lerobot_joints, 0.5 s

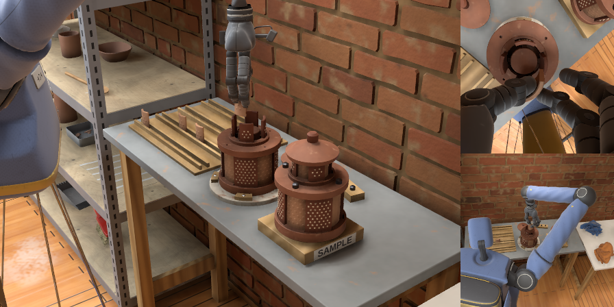R joints 140 27 -128 121 -67 32 -74, 631 -164 257, -2 -13 -99, -39 -91 12, 14, tips 0 -13 176, 15 38 178, -15 9 176. Torso joints 606. Base. Camera 332 -1576 826, 16 88 -45, 98 -20 -3
{"j1.pos": 140.3, "j2.pos": 27.0, "j3.pos": -128.1, "j4.pos": 120.6, "j5.pos": -66.8, "j6.pos": 32.2, "j7.pos": -73.8, "grip.pos": 9, "thumb_x.pos": 0.0, "thumb_y.pos": -12.6, "thumb_z.pos": 176.4, "index_x.pos": 15.2, "index_y.pos": 38.3, "index_z.pos": 177.9, "middle_x.pos": -15.2, "middle_y.pos": 8.9, "middle_z.pos": 176.2, "t1.pos": 606.0, "forward.pos": 0.0, "left.pos": 0.0, "turn_left.pos": 0.0}

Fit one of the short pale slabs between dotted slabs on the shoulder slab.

{"j1.pos": 138.8, "j2.pos": 27.9, "j3.pos": -127.9, "j4.pos": 123.4, "j5.pos": -65.7, "j6.pos": 26.7, "j7.pos": -68.4, "grip.pos": 7, "thumb_x.pos": 0.0, "thumb_y.pos": -11.3, "thumb_z.pos": 175.8, "index_x.pos": 15.2, "index_y.pos": 37.8, "index_z.pos": 177.8, "middle_x.pos": -15.2, "middle_y.pos": 6.4, "middle_z.pos": 175.1, "t1.pos": 606.0, "forward.pos": 0.0, "left.pos": -0.1, "turn_left.pos": 0.0}
